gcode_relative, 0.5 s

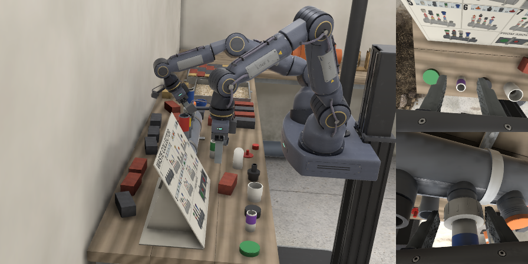R 562 -184 152, -51 -20 -84, 36 -93 0, 65. L 421 460 252, 0 0 -100, 0 -100 0, 43. Base. Camera 415 1753 859, 5 -92 -38, -100 -7 5

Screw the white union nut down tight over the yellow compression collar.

T1 G91 G1 X-2.4 Y1.6 Z0.8 A0.1 B0.3 C57.8 S64.7
